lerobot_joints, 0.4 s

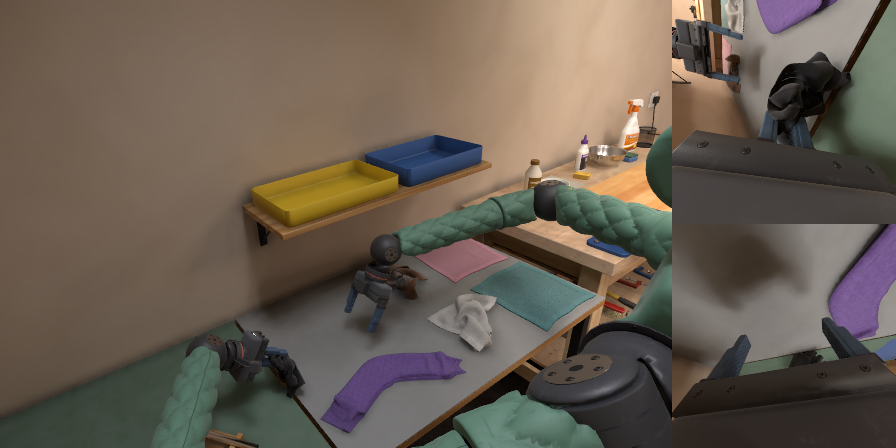R joints 81 29 -94 100 90 -56 -20, 761 88 79, 1 47 -88, -100 3 0, 100. L joints 55 65 -66 96 130 -60 12, 759 343 83, 3 -83 -55, -3 55 -84, 15. Torso joints 648. Camera -49 678 856, 75 -50 -43, -57 -82 -6
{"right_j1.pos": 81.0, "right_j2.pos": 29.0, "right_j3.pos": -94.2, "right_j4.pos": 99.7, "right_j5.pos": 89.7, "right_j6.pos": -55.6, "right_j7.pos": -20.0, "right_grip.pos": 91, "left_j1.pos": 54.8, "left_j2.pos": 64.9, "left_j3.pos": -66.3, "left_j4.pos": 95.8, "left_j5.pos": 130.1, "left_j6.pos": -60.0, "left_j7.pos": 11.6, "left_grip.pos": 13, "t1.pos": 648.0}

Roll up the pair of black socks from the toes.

{"right_j1.pos": 81.0, "right_j2.pos": 29.1, "right_j3.pos": -94.3, "right_j4.pos": 99.7, "right_j5.pos": 89.7, "right_j6.pos": -55.6, "right_j7.pos": -20.0, "right_grip.pos": 91, "left_j1.pos": 54.9, "left_j2.pos": 65.2, "left_j3.pos": -65.3, "left_j4.pos": 96.3, "left_j5.pos": 131.7, "left_j6.pos": -60.2, "left_j7.pos": 11.3, "left_grip.pos": 7, "t1.pos": 648.7}
